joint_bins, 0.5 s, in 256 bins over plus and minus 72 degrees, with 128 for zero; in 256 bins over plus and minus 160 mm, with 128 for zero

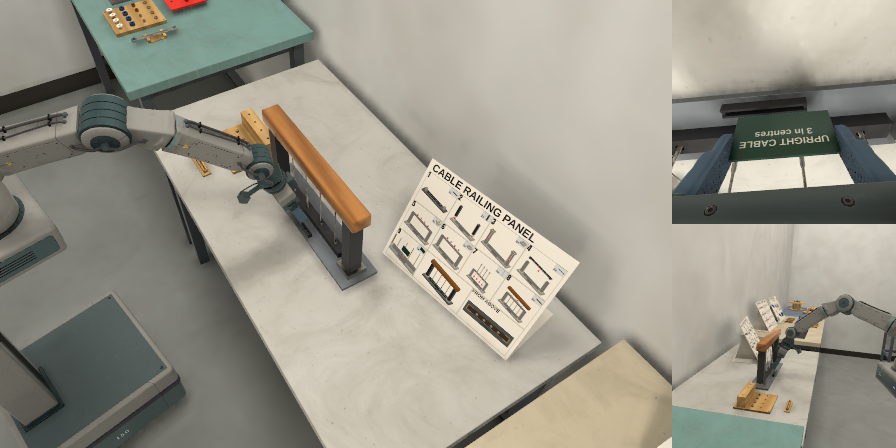R joints 41 67 16 65 -12 29 -16, 692 -362 83, 36 -7 -93, 19 98 0, 89. Torso joints 604. Base. Camera 108 -1179 1220, 43 47 -77, 74 -67 0

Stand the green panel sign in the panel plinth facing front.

130 133 129 119 128 133 124 192 128 128 128 128
